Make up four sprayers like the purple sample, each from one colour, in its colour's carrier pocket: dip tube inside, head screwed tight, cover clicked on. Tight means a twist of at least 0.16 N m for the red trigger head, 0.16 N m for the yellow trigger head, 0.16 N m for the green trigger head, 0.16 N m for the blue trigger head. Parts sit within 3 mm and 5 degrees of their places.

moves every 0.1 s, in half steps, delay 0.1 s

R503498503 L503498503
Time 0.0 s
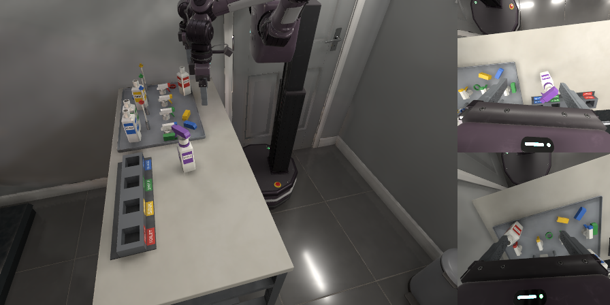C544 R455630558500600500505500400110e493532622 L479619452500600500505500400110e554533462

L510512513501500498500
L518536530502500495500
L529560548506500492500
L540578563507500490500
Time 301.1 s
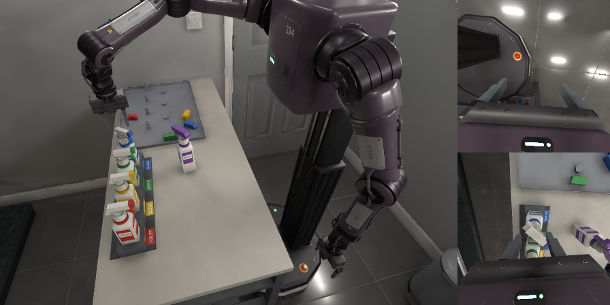C544 R401639433500600500588501548052e462544472 L601766361501600501527500404110e596622351

R502500502500388500500e500504498
R502498502500388500500
R502496500500388500500e501498492
R504498501500388500500e499506496
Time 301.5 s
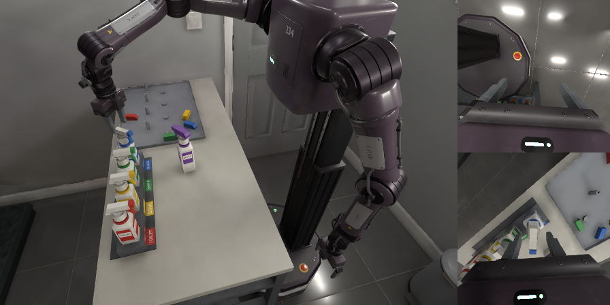C544 R401639433500600500521500598052e462544471 L601766361501600501527500404110e596622351

R503500504500390500500e498508502
R502498502500390502500e499506496
R502498502500388502500e500504498
R502498502500388500500e501502492
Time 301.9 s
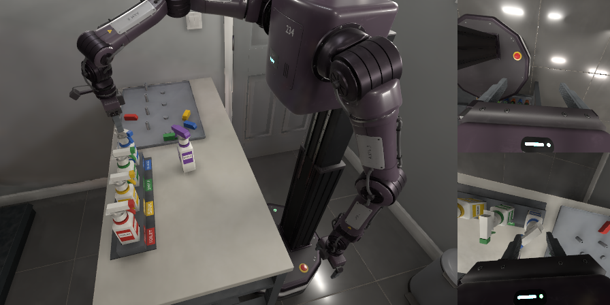C544 R401639433499600500440500580052e462544472 L601766361501600501527500404110e595622351

R502498502500388500500e500502490
R502498500500388500500e499504496
R504500501500392500500e500502498
R503504504502398500500
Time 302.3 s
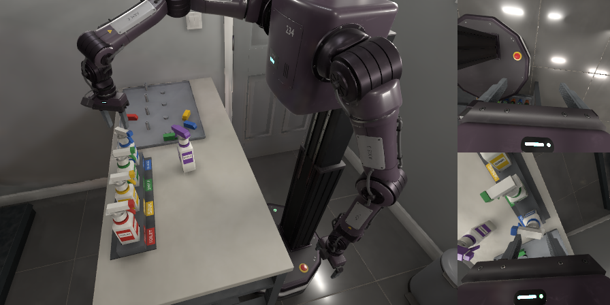C544 R401639432499600500400500506052e462544471 L601766361501600501527500404110e596622351

R502508502502408502500
R502518500500424500500
R502526502500442500460
R502524502500464500460
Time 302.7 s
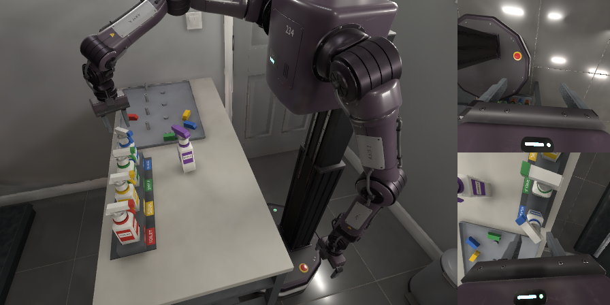C544 R401642433500600500423500436052e462543469 L601766361501600501527500404110e596622351

R504516501500480500460
R502506502
R502500502500498500500
R502498502500500500464
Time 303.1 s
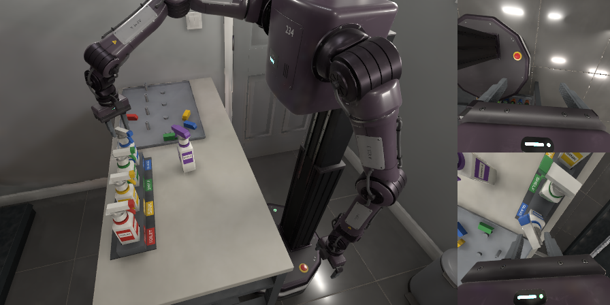C544 R401645433499600500433500426036e462544469 L601766361501600501527500404110e596622351

hold
hold
hold
R502500502498522500500
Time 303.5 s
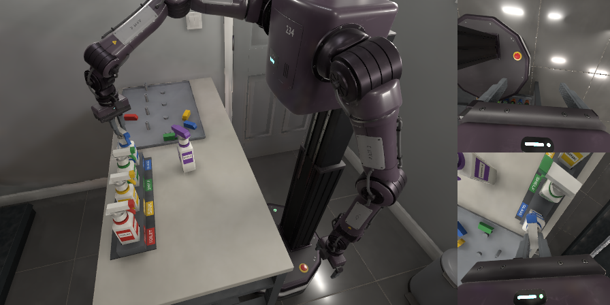C544 R401645433500600500433500426016e462544468 L601766361501600501527500404110e596622351

R502500502498546500500
R502500502500568500500
R502500502500586500500
R502500502498598500500
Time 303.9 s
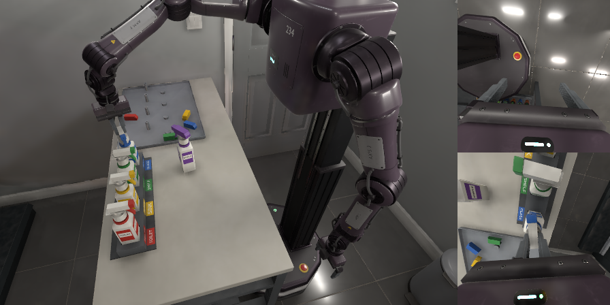C544 R401645433500600501409500458016e462546469 L601766361501600501527500404110e596622351

R502500502498604502500
R500500500498606502500
R500500500498606500500
R500500500498606502500
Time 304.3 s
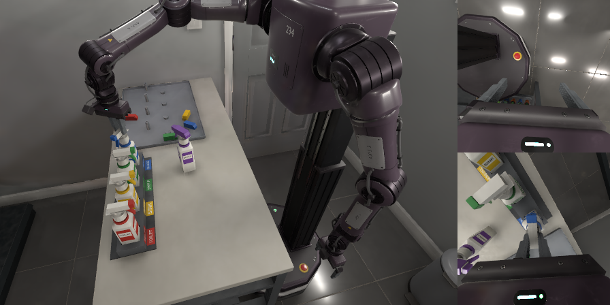C544 R402645433500600501411500546016e461552470 L601766361501600501527500404110e596622351

R500500500498606502500
R498500502498606502500
R500500502498606502500e499504504
R500500502499608504500
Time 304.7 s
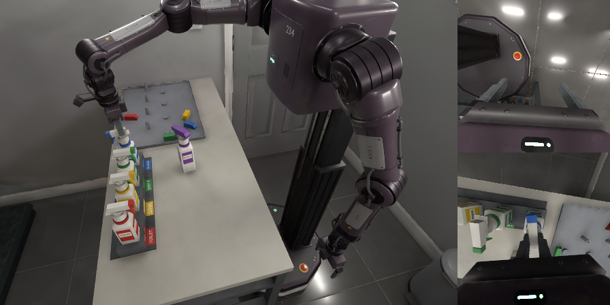C544 R402645433501600500473500596016e461556471 L601766361501600501527500404110e595622351

R498500500501608504500e500498498
R498500502500608502500
R498500502500608502500e502500498
R498500502501606504500
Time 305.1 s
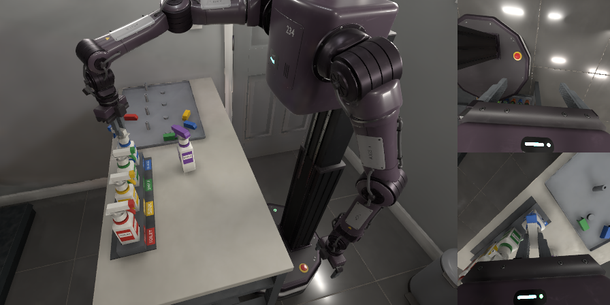C544 R402646432501600500545500589016e461556471 L601766361501600501527500404110e596622351

R500500502501606504500e498500502
R500500502500608502500e500496498 Le502500498
R501500504500608500500
R502500502500606502500e500502500
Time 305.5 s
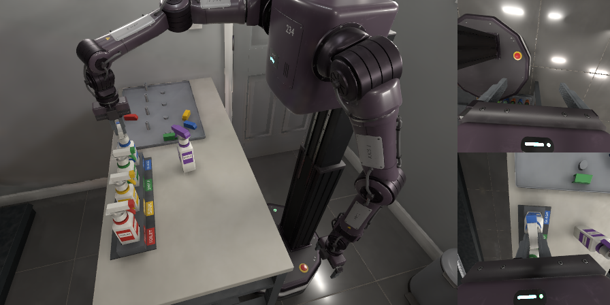C544 R401646432500600500596500528016e461555471 L601766361501600501527500404110e595622352

R503500504500606502500
R503500504500606500500e499502494
R501500504500608500500e498498490
R502500502500608500500e499502492
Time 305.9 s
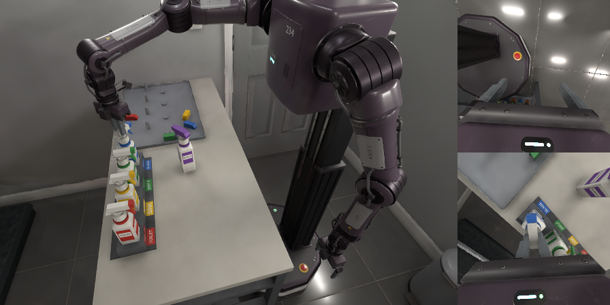C544 R401646433499600500580500440016e461556472 L601766361501600501527500404110e596622351

R502500502500608500500e501502494
R504500501500606500500e501498494
R504500501500606500500
R502500502500600500500
